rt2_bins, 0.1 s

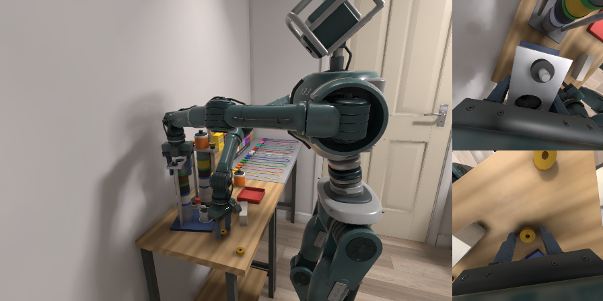R 396 42 17, 1 -1 -100, 45 90 0, 50. L 571 -36 223, -1 0 -100, -100 -4 1, 64. Base. Camera 209 846 608, 18 -93 -31, -98 -18 -5

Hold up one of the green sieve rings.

0 128 126 139 128 128 121 74 128 128 128 128 128 128 162 128 128 128
